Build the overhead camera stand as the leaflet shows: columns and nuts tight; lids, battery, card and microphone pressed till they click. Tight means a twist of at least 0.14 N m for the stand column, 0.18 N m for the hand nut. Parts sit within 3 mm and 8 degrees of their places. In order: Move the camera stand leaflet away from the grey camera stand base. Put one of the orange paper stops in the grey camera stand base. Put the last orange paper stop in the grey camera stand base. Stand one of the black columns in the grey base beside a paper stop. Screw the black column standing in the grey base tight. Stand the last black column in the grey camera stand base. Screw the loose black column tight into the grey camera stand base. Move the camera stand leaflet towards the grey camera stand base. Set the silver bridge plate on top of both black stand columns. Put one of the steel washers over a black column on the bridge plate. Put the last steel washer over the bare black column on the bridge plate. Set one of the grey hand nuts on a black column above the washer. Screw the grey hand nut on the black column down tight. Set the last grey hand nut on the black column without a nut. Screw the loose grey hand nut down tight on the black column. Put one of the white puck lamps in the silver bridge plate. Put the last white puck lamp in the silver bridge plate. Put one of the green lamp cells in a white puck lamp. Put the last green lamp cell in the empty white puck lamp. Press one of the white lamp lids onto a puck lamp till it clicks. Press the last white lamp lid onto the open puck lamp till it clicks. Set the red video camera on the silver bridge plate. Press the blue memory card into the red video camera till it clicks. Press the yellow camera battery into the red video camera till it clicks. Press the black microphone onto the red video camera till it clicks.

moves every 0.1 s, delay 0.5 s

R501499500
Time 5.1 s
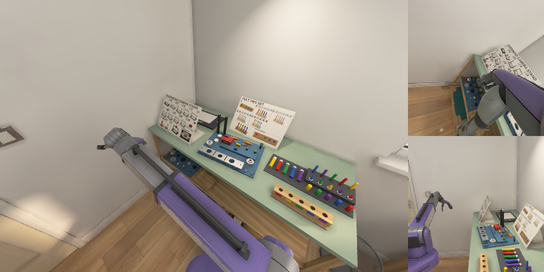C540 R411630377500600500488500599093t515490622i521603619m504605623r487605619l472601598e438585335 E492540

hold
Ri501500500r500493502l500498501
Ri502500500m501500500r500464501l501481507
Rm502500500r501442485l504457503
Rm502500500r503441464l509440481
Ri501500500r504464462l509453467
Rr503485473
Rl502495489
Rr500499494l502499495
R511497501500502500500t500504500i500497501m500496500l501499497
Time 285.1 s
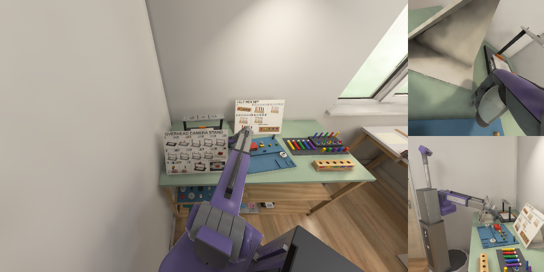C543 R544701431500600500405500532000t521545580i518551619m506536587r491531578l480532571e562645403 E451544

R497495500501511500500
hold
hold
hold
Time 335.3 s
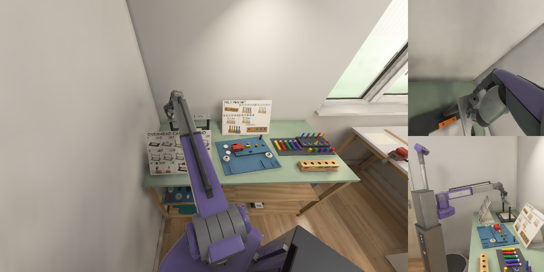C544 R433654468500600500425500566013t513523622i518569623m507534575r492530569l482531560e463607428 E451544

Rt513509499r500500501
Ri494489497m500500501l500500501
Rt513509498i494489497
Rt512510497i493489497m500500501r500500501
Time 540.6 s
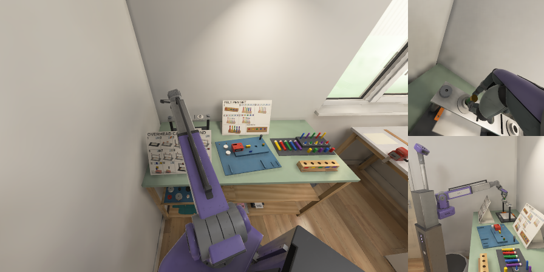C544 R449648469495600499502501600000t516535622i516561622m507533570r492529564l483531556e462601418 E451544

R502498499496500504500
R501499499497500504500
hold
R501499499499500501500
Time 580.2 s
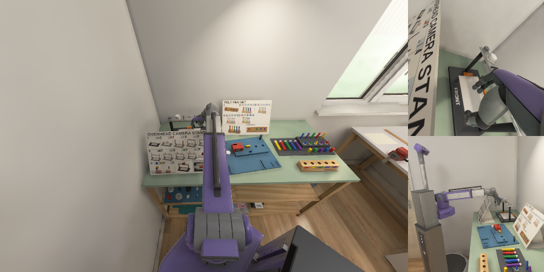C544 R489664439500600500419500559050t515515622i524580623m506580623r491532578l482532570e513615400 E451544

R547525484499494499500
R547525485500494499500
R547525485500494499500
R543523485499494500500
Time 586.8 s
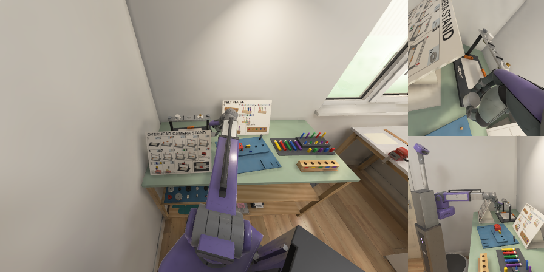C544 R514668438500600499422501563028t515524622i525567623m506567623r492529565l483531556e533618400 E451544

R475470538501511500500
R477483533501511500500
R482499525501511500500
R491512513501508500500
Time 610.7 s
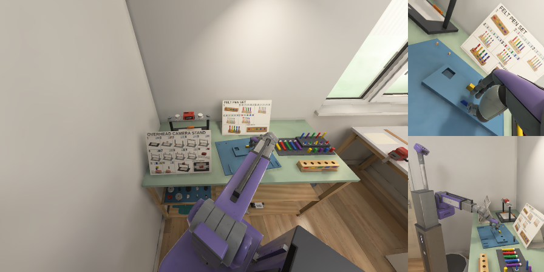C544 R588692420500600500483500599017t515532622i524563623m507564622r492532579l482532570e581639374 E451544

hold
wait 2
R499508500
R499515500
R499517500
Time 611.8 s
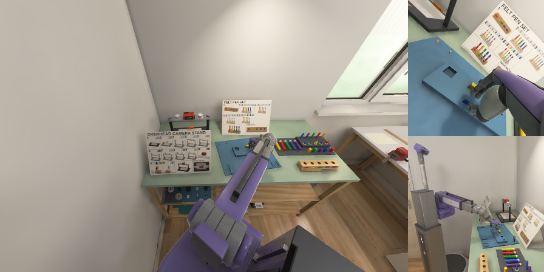C544 R588695421500600500483500599017t515532622i524563623m507564622r492532579l482532570e581641374 E451544

hold
hold
Rt500504499m500499500
Rt500507500i500497500m500496501
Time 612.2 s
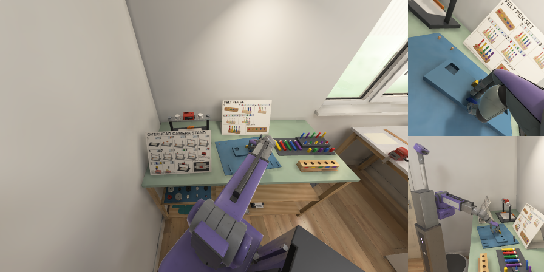C544 R587699420500600500483500599017t515532622i524563623m507564622r492532579l482532570e581645374 E451544

hold
Rt500504500m500495500
Rt500504500i500497500m500494500
Rt500504500i500496499m500494500
Rt500504500i500496499m500494500
Rt499500500i500496499m499499500
hold
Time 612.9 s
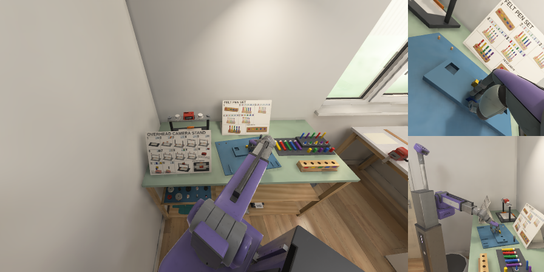C544 R588699420500600500483500599008t515537622i524561622m507560623r492532579l482532570e581644374 E451544

Rt500500499i500497499
Rt501507497i499500500m500495498r500499499
Rt502515494i499497499m500491496r500499496l501500497
Rt503522490i498493497m499488494l501499496
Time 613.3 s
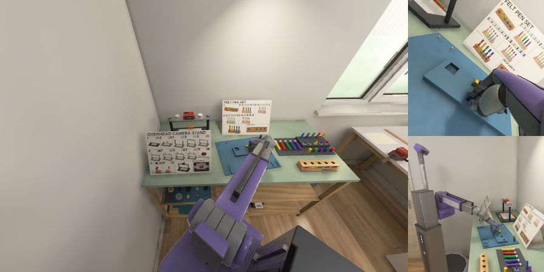C544 R588699420500600500483500599000t515540623i524556621m507555624r492532579l482532570e581644374 E451544

Ri498491497m499488494r500499496l502499496
Rr500499496l502499496
Rr500499496l501499496
Rr500499496l501499496
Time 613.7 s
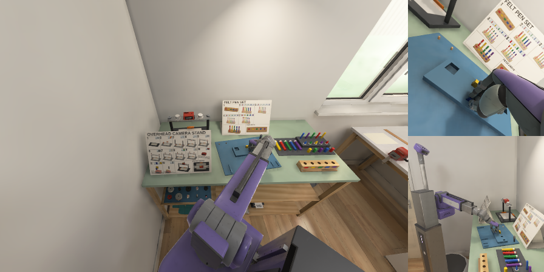C544 R588699420500600500483500599000t515540622i524554621m506554623r492532579l482532570e581644374 E451544

Rt502521490r500499496l501499496
Rr500499496
Rr500499496l500500498
R499494500r500499496l500501499
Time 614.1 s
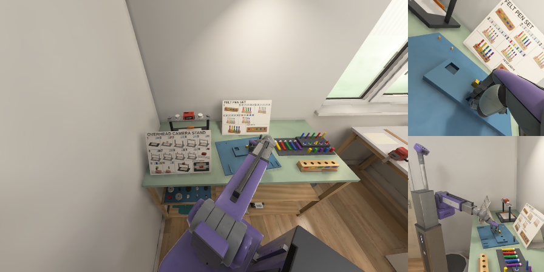C544 R588699420500600500483500599000t516542622i523554621m508553623r492530574l483531565e581645374 E451544

R499484500
R494473502r500500496l500501499
R486463505500501500500
R474460509
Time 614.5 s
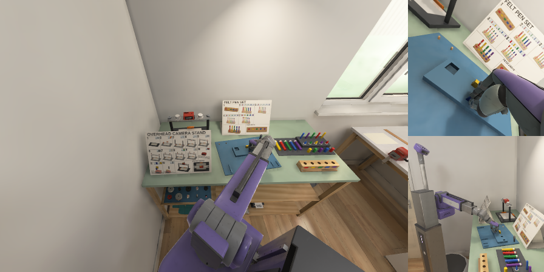C544 R588699420500600500483500599000t516541622i523554621m509553623r492529569l484529560e581644374 E451544

R464462512
R457467515i499493498m496488494r500500497
R452469518500501500500
R451473518
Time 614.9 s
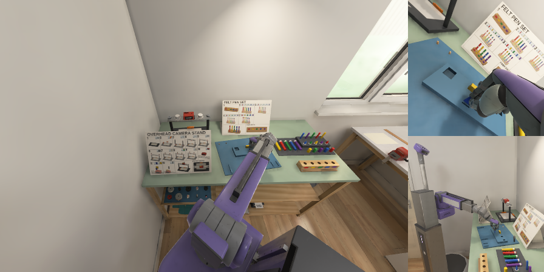C544 R586692421500600500483500599000t516541622i523554621m509553623r492528566l483530558e580640374 E451544

R449475518501501501500m502491495l501500500
R449477518
R449477518
R450477519500501500500
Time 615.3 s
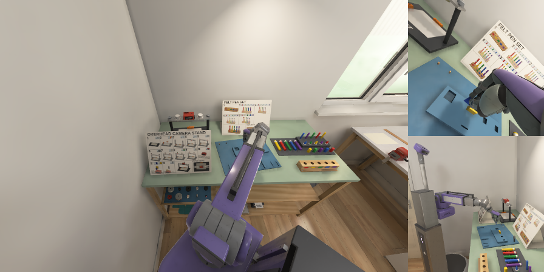C544 R572677426501600500484500599000t515541622i523554621m504552623r492528565l483531557e569627377 E451544

R449477519
R449477518
R449477518t501521490m500490495r499501499
R450476518500501501500
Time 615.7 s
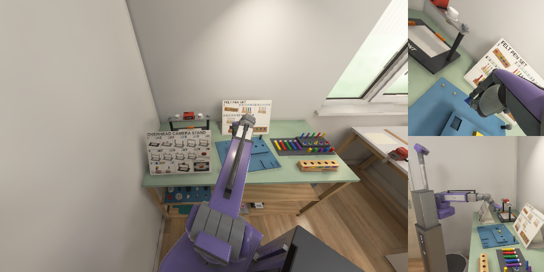C544 R551667434500600500486500599000t515541622i523554621m505552623r493528564l483531556e552619383 E451544

R450477518
R449476518
R450477518
R450477518
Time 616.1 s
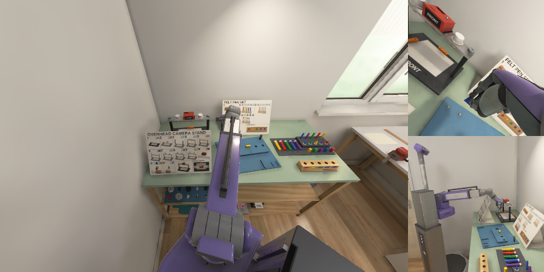C544 R531658442501600500487500599000t515541622i523554621m505552623r493528564l483531556e535611390 E451544

R450477518501501500500
R450477518
R449477518
R450479518500501501500
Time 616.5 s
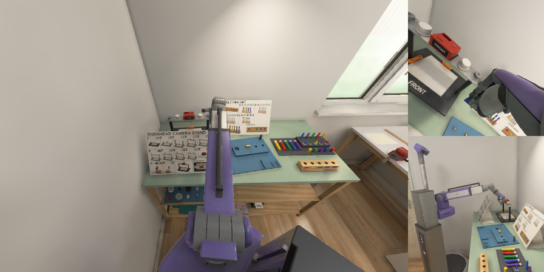C544 R510648450500600499488501599000t515541622i523554621m506553623r492529564l483531556e518603397 E451544

R449480518
R454489516
R462502513
R475514509
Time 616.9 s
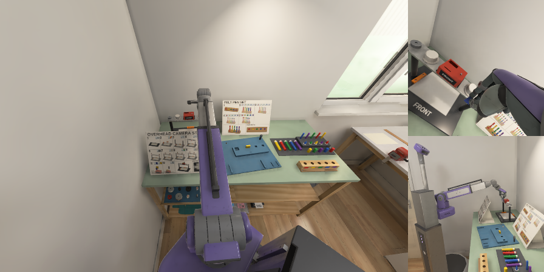C544 R489639457501600500489500599000t515541622i523554621m506553623r492529564l483531556e500595405 E451544

R489519504501501500500t500520490l500500501
R498516500
hold
hold
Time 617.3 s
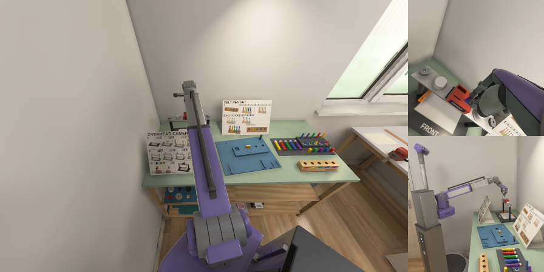C544 R470633465500600499490501599000t515541622i523554621m506553623r492529564l483531556e483588413 E451544

R501499499
hold
hold
hold
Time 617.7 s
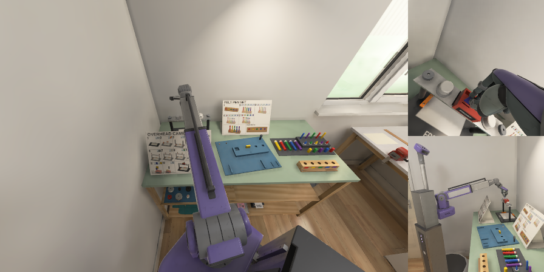C544 R465640466501600500491500600000t515541622i523554621m506553623r492529564l483531557e477594415 E451544

R501499499
R502499499
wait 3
R500500499t500520491i498492497l501500504
hold
R500499499
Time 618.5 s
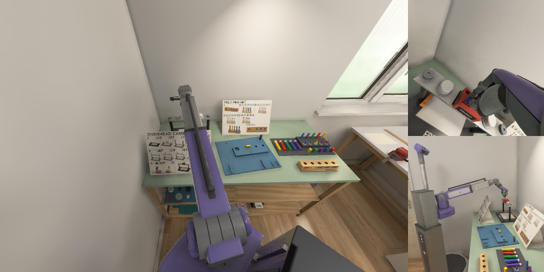C544 R466640466500600500491500600000t515541622i523554621m506553623r492529564l482531557e477594415 E451544

hold
Rl502500503
hold
hold
hold
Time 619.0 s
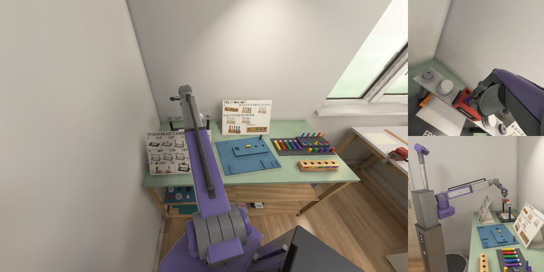C544 R466640466500600500491500600000t515542622i523554621m506553623r492529565l482530558e477595415 E451544

hold
R501500499500497500500
R501500499500495500500
R501501499500493500500
R500501498500494501500
R500500498500496501500
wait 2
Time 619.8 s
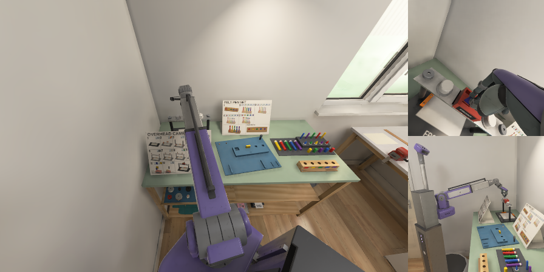C544 R466640466500600500489500599000t515542622i523554621m506553623r492529565l483530560e478595415 E451544

hold
hold
hold
hold
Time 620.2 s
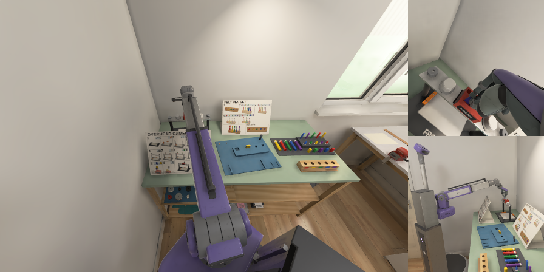C544 R466641466500600500482500598000t515542622i523554621m506553623r492529565l483530560e480595415 E451544

R500499499501500499500
R500500499503501499500
R500501499504501499500
R500503499
R500504499
R500505499
R500504499
hold
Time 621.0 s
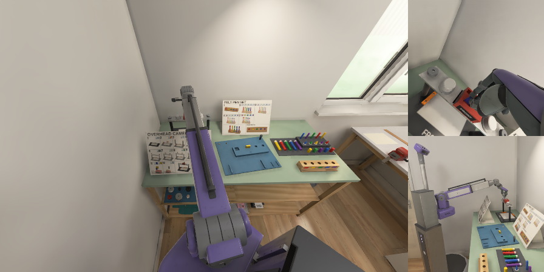C544 R466641466500600502482498598000t515542622i523554621m506553623r492529565l483530560e479596414 E451544

R501500499
hold
hold
hold
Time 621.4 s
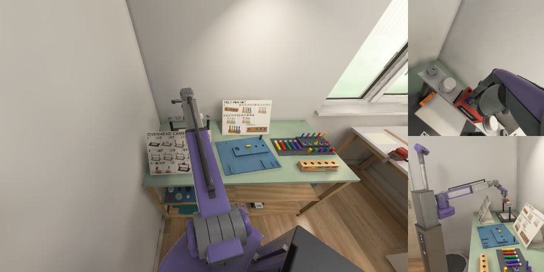C544 R465643466501600504482496598000t515542622i523554621m506553623r492529565l483530560e479598413 E451544

Rt500504499i501501501m500498499r499502512l499502511
R500502499t501513495i500497499m499493497r499501509l500502509
R500504499t503522489i499491497m499488494r500500502l501501503
R500506499t503525487i498488496m499486493r500499496l502500496
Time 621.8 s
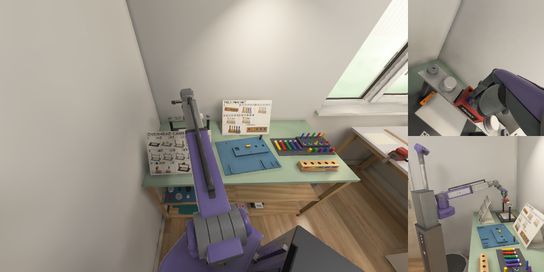C544 R466643466501600504482496598000t515542622i523554621m506553623r492529565l483530560e479598413 E451544

R500506500i497488496m498486492
R500506500r500499496l502500496
R500506499t502525487r500499496l501500496
R500508499i498490496m496487493r500499496l501500496
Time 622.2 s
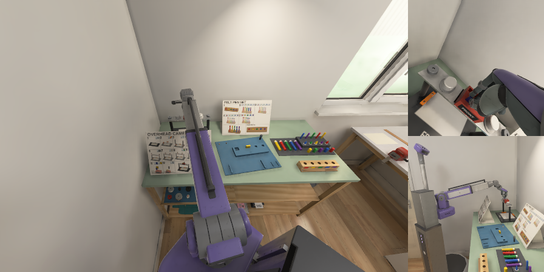C544 R466644466501600504482496598000t516542622i524556621m506553623r491530575l482531568e479598413 E451544

R500508499r500499496l501500497
hold
Rr500500497l500500498
R499503500
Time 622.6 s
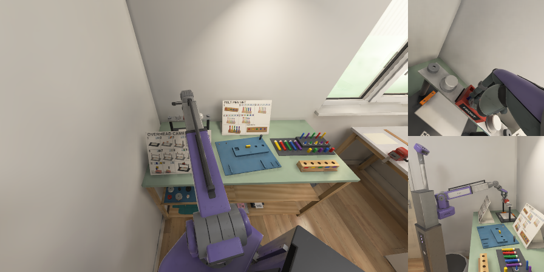C544 R466646466501600504482496598000t517542622i523554621m509552623r492529570l483531562e479600413 E451544

R499500500
Rr500501498
R500500499
hold
hold
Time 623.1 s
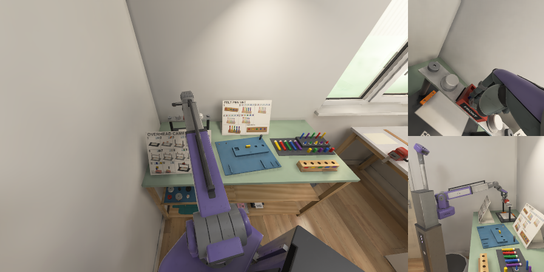C544 R466647466501600504482496598000t516542622i523554621m509552623r492528566l483531558e479601413 E451544

Rt501520490i499492497m497488494
Rt500508497i500497499m498496498
Rt500499500i500501500m499500500r500500501
Rm500501500r500500501
Rt500499500i499500500r500500499
Rt500499500i499500500m500501499r500500499
Rt500497500i500502500m500502499
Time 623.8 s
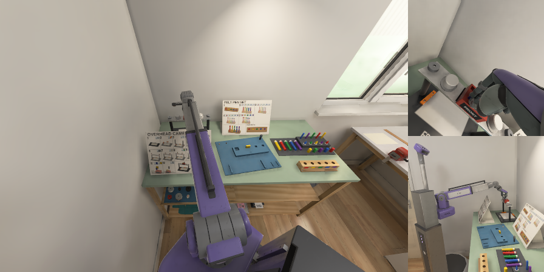C544 R466647466501600504482496598000t517542622i523554621m509552623r492529564l483531556e479601413 E451544

Rt500492500i500506501m500508499r500500503l500500502
Rt499487500i500511501m500511499r499501507l500500505
Rt499483500i501511501m499511500r499501505l500501510
Rt499491500r499502509l500501507
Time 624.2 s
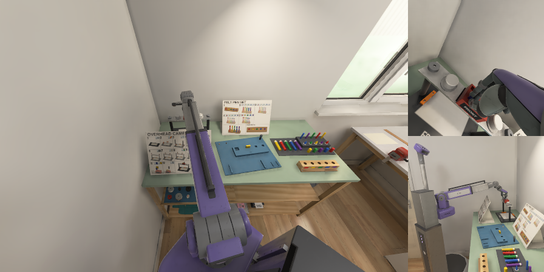C544 R466647466501600504482496598000t516541622i523557622m509555623r493529564l483531557e479601413 E451544

Rt499498500i501502500m498502500
R500497499i500499500m498500500l500501502
R502486499r500501503l500501505
R506474498l500501505
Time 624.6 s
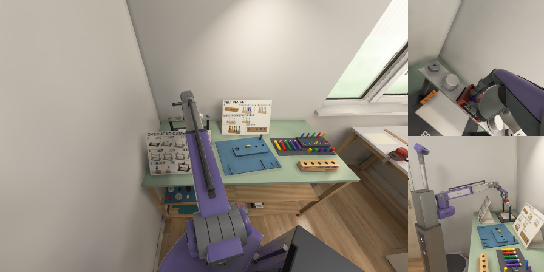C544 R466647466501600504482496598018t516531622i523565623m509564622r492529569l483530560e479601413 E451544

R522475494
R539486488
R551501486499501501500
R552511485
